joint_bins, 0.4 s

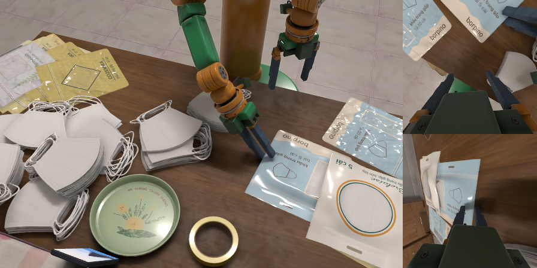R joints -2 15 -8 65 60 -38 20, 359 -148 24, 48 42 -77, -58 -50 -64, 22. L joints 7 -7 -54 91 2 -101 55, 225 -28 103, 0 0 -100, 0 -100 0, 80. Torso joints 539. Camera 808 -474 755, -59 22 -78, 34 94 0

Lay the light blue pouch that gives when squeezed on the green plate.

129 127 128 121 137 131 117 47 128 128 128 128 128 128 128 255 128
